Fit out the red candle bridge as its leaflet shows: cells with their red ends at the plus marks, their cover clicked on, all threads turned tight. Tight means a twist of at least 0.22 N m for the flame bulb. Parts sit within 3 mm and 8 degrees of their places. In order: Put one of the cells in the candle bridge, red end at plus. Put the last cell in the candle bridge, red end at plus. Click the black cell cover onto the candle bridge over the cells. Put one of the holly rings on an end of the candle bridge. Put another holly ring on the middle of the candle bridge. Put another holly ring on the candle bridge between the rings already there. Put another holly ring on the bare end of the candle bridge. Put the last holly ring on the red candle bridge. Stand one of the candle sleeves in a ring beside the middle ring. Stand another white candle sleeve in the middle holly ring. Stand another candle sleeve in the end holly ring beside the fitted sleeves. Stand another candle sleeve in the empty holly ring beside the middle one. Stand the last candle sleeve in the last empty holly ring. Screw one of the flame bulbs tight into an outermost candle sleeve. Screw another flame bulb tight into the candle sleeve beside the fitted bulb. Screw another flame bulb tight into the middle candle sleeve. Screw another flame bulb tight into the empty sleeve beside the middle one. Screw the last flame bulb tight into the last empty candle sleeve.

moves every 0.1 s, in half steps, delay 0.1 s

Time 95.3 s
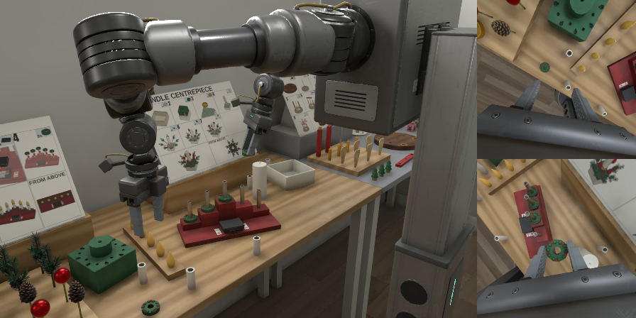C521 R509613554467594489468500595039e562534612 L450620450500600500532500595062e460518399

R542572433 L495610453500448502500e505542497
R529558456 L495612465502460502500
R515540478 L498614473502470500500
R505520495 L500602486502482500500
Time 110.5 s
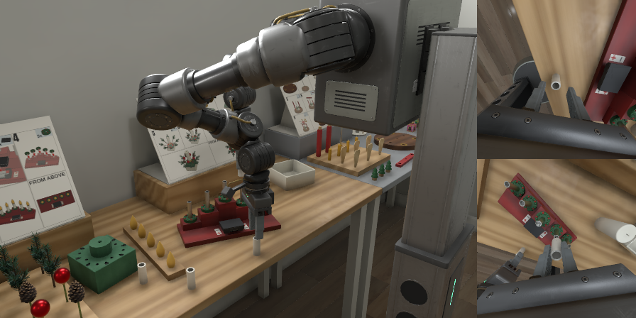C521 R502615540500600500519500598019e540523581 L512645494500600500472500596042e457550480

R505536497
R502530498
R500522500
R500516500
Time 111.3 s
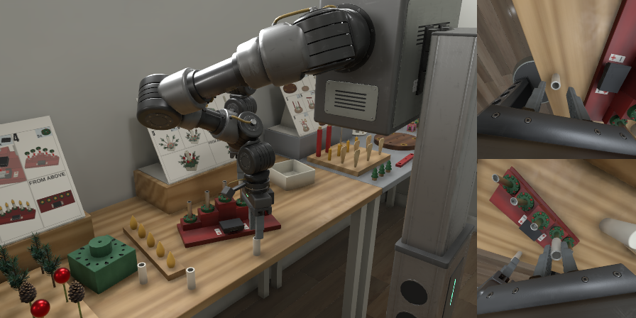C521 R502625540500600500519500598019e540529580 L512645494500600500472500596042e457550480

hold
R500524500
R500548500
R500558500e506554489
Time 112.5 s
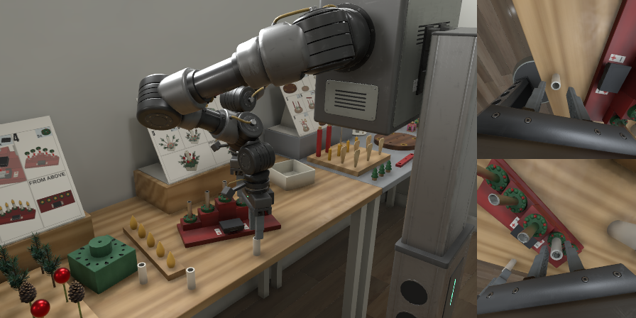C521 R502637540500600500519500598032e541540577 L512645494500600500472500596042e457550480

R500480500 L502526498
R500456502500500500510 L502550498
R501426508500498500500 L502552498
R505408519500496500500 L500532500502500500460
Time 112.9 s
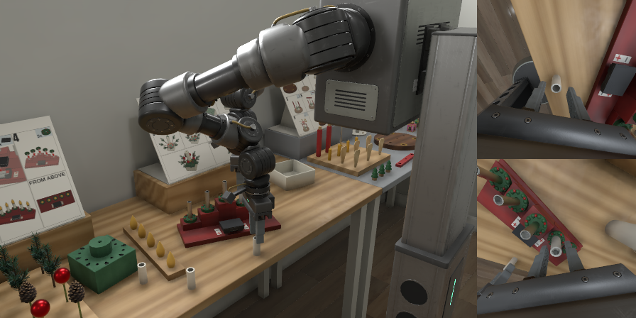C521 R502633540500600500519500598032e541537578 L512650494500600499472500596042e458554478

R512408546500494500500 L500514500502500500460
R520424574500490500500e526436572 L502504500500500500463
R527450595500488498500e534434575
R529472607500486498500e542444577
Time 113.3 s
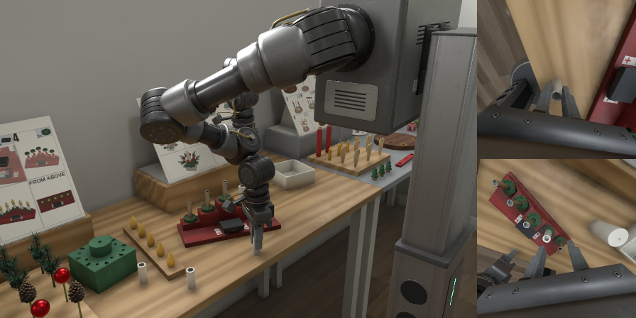C521 R505614551499600500513500599042e545522593 L512655494500600500472500596019e459557476

R529488611500486498500e546464575
R529500611498486500500e554482576 Le500500502
R529506611498486500500
R529512611500486500500
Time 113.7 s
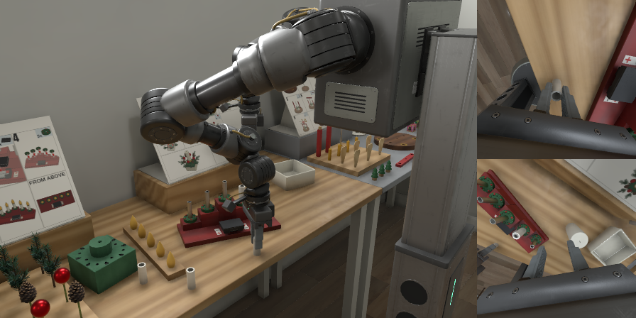C521 R511612573500600500504500600042e556517608 L512655494500600500472500596019e459557476

R529516611500486500500
R529516609500486500500
R529516609500486500500
R527516609502486500500
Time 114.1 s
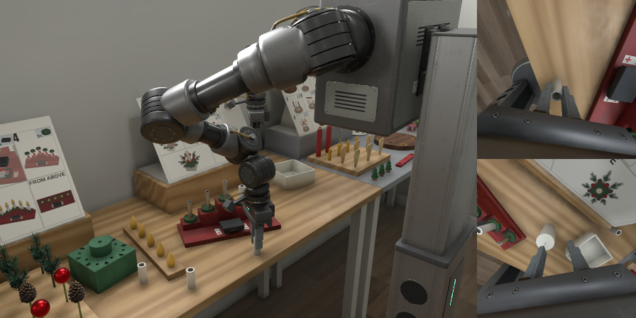C521 R516615592500600499495501600042e564517616 L512655494500600500472500596019e459557476

R529518609502486500500 L500500500
R529522607500486500500
R529528607500486500500
R528536605500486500500
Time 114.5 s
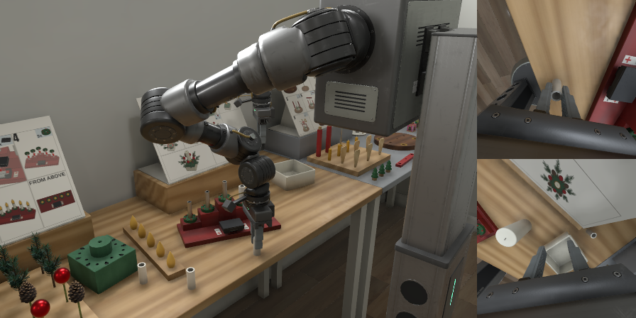C521 R522619614500600500485500599042e574518624 L512655494500600500472500596019e459557476

R524546600502488500500
R523558592502490500500
R518574575500490500500
R514588559500492500500
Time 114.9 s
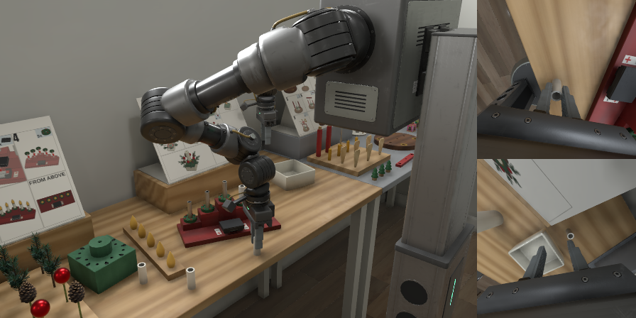C521 R528630636500600500476500597042e578528626 L512655494500600500472500596019e459557476

R507584533
R504566515502498502500
R500536502e498538488
R500512500
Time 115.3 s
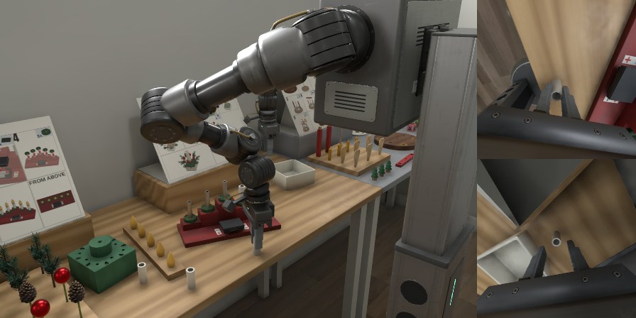C521 R529644643500600499472501596042e575537622 L512655494500600500472500596019e459557476

hold
hold
hold
hold
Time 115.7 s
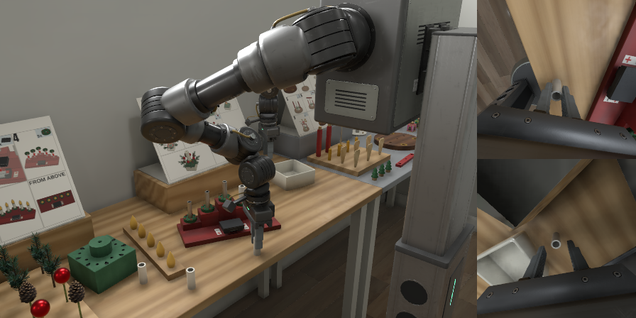C521 R529645643500600500472500596042e576540622 L512655494500600500472500596019e459557476

L500478500
L499454504
L492426517
L483410534e481418546
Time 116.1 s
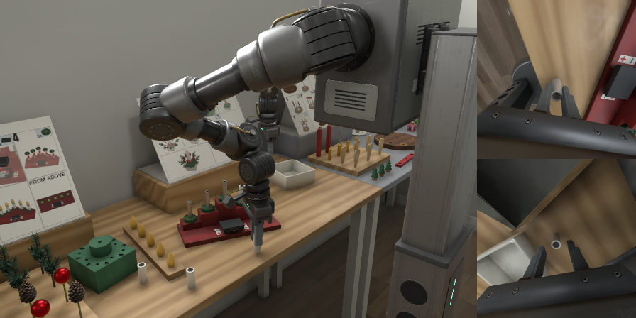C521 R529645643500600500472500596042e576540622 L512650494500600500472500596019e458554477

L470404554500498500500
L464410570500496500500
R500500500 L458418581
L456426583498496500500
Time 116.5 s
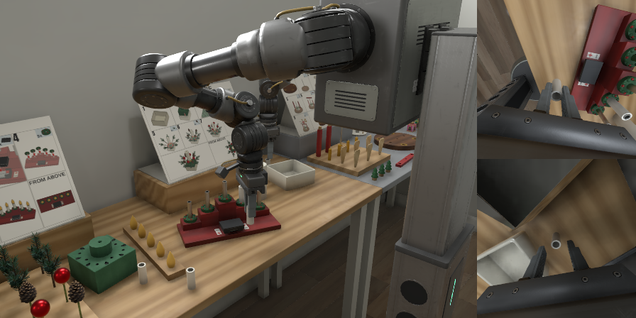C521 R529645643500600500472500596042e576540622 L506630506500600501471499596019e454533486

L454428584
L454426584500496500500
L453426586e503428519
L456432581500496500500e507434519
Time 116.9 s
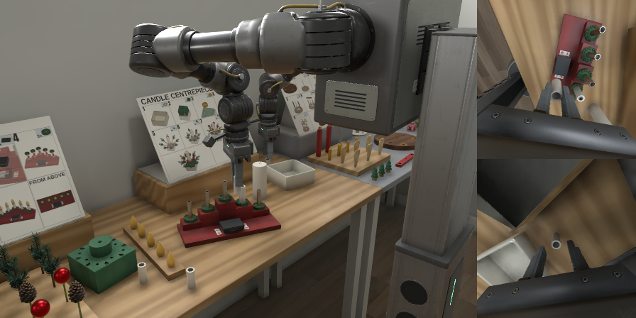C521 R529645643500600500472500596042e576540622 L497616523500600500469500595019e455518490

L466452566e509452520
L475472547
L486490524
L494500511502498500500
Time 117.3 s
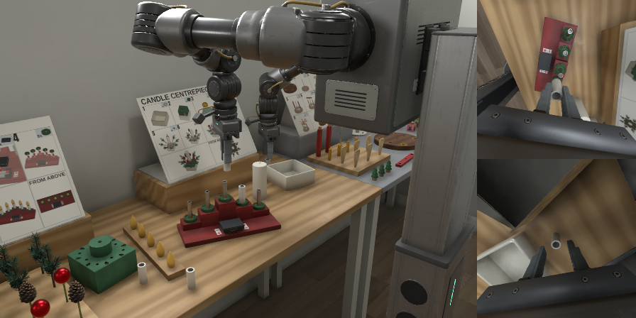C521 R529645643500600500472500596042e576540622 L491607535500600500467501594019e456511493

L498510502
L500514500
hold
hold
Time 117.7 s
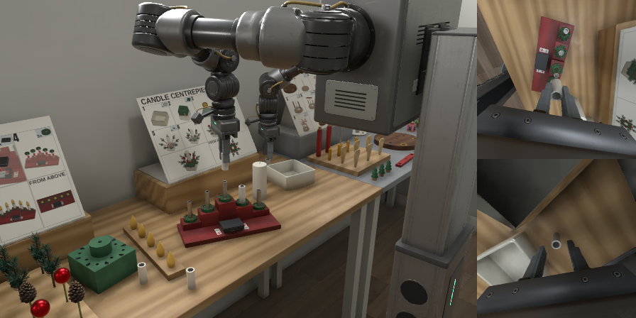C521 R529645643500600500472500596042e576540622 L490608536500600500466500594019e456513493

L500500500
hold
hold
L498518498
L496532497
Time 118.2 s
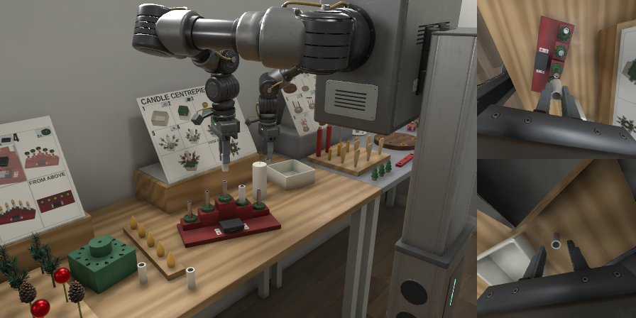C521 R529645643500600500472500596042e576540622 L490609536500600500467500594019e456514493

L496538497
L498530498
L500524498
L500516500
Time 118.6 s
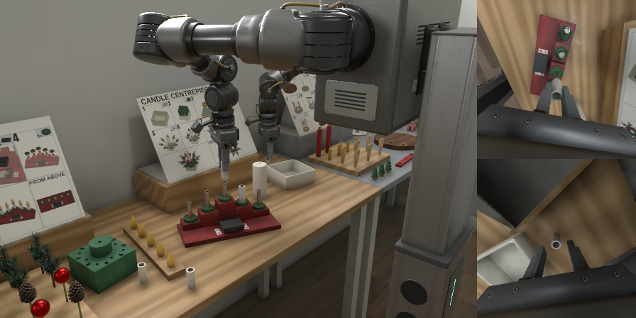C521 R529645643500600500472500596042e576540622 L490616535500600500467500594019e456519493

L500516500
L500514500
L500510500500502500500
hold
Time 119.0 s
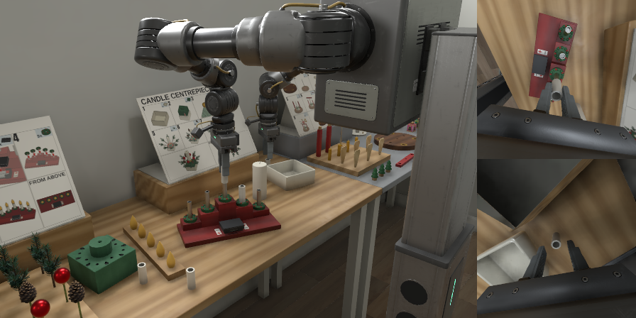C521 R529645643500600500472500596042e576540622 L489619535500600500466500594019e456521493

hold
hold
L500524500
L500548500
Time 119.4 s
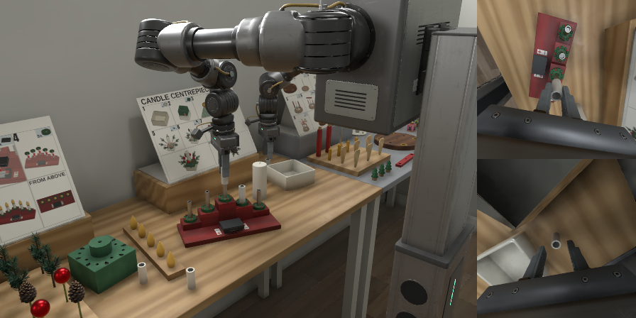C521 R529645643500600500472500596042e576540622 L489619535500600500467500594019e456521493

L500558500
L500548500
L500530500
L502516500500500500513
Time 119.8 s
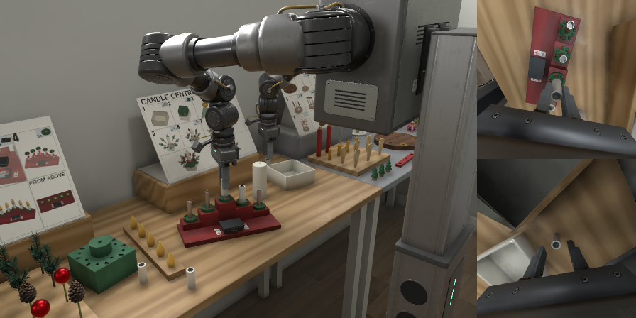C521 R529645643500600500472500596042e576540622 L489630535500600500467500594019e458530494

L500504500
hold
hold
hold
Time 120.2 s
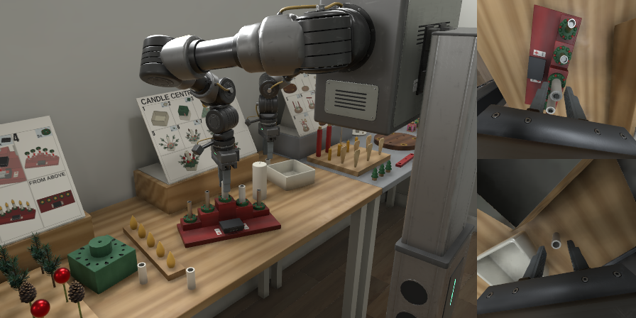C521 R529645643500600500472500596042e576540622 L489631535500600500467500594032e458530494

hold
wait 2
R500526500 L500480500
R500550498 L500460498500500500510e496464501
R501552496 L499444494
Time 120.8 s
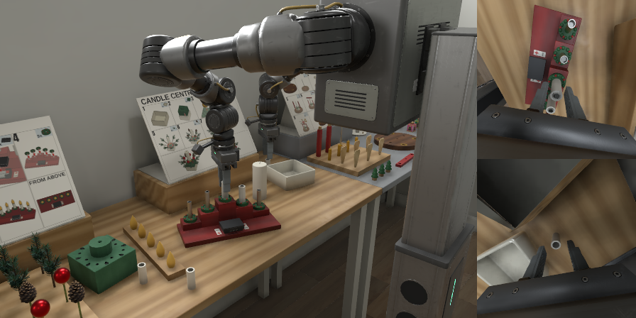C521 R529649643500600500472500596042e574544619 L489629535500600500467500594032e457527494

R498532500500500500460 L498442488
R500514500500500500460 L494456473
R500506498502500500460 L490476454
R500500500502500500471 L482500427500502500500
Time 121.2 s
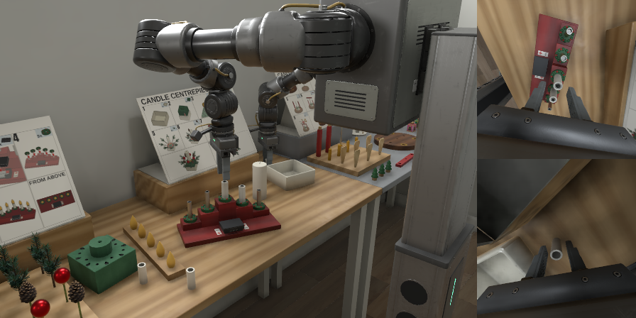C521 R529655643500600499472500596022e572548616 L489619532500600500467500594042e454520489

L477514406
L473528393500502500500
L475534391
L475538391498502500500e478520398
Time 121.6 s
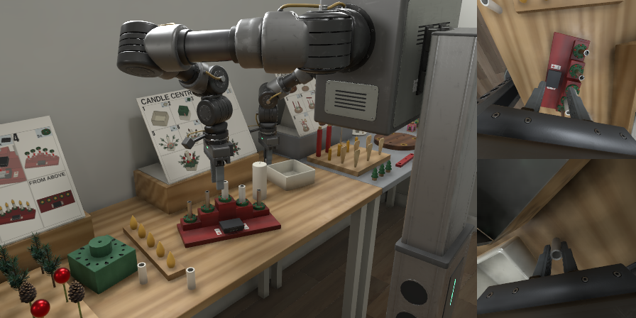C521 R529655643500600500472500596019e573548616 L485621516500600500468500595042e449522476

L475538393500502500500e488520397
L475538393500504500500
L475538391
L475536393500502500500
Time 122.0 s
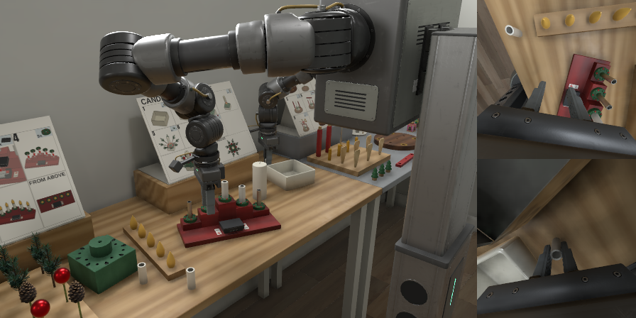C521 R529655643500600500472500596019e573548616 L479629494500600500470500595042e446527454

L474538395
L475538393500502500500e528526373
L476538398e533520381
L480538416500502500500
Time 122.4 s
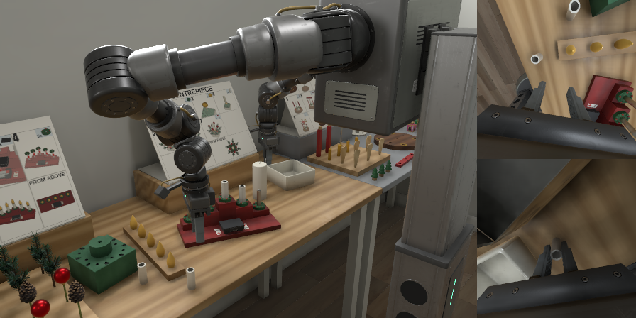C521 R529655643500600500472500596019e573548616 L473637471501600500472500596042e450532423

L485538437
L493532467
L497522490
L500510502
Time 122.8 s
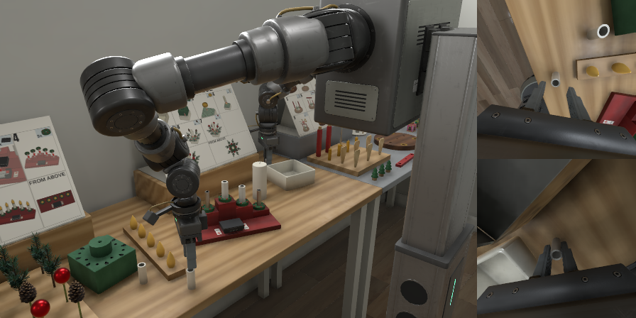C521 R529655642500600500472500596019e573548616 L471644460501600500472500596042e453534416

hold
L500500500
hold
hold
R500480500 L502500500
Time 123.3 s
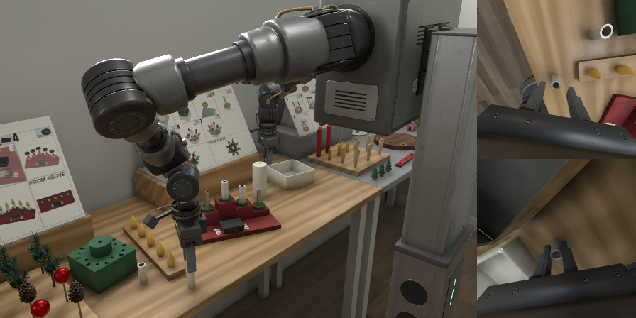C521 R529655643500600500472500596019e573548616 L470645460500600500472500596042e453534416

R500458500
R499424496
R500406484
R496394469e527412538
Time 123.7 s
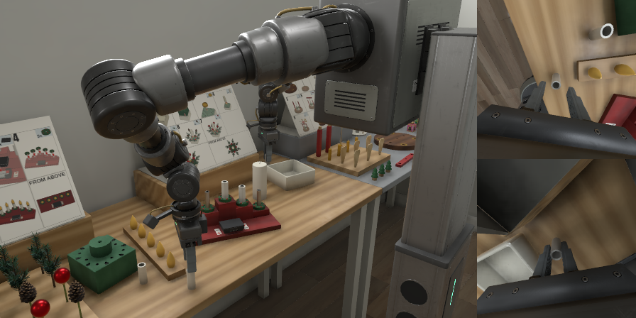C521 R529644642500600501472499596019e577537623 L471645460501600500472500596042e453534416

R495398453
R491408434498498498500
R491422420
R489438406
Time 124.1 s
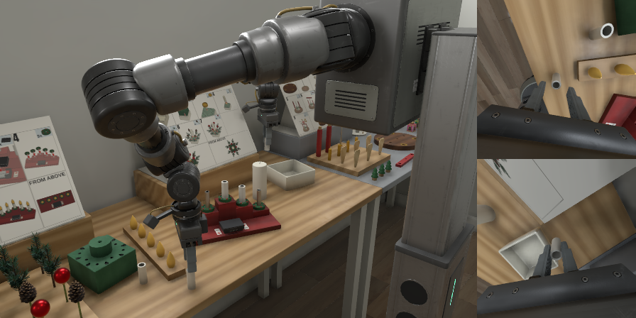C521 R527625632500600501472499596019e580523628 L471645460500600500472500596042e453534416

R488450399
R487462395498498500500e476476486
R485470391
R484480387
